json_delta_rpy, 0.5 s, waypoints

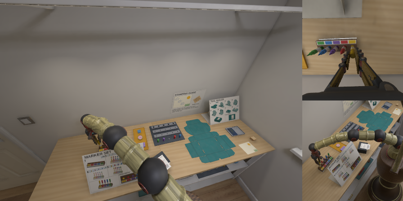R 747 407 144, 1 0 -100, 9 100 0, 16. Base. Camera 65 168 1016, 74 -28 -60, -35 -94 1

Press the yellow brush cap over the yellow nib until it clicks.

{"arm": {"position": {"x": -0.4, "y": 0.2, "z": 2.4}, "rotation": {"roll": 0.2, "pitch": 0.0, "yaw": 0.0}, "grip": 0.00}}
